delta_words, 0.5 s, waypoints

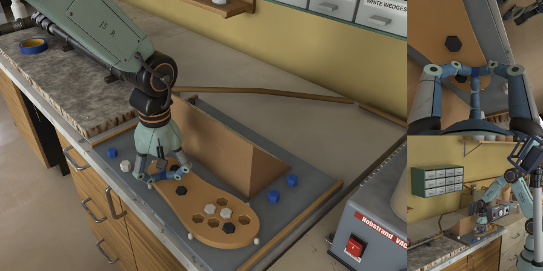R -97 526 532, 0 100 0, -95 0 32, 14, tips 0 -16 132, 13 7 132, -13 7 132. Base. Camera 554, -1 62 79, 100 2 0

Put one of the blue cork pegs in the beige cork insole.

R up 5 tipaway 0 close 14t500508495i490494493m510493493 B500500500
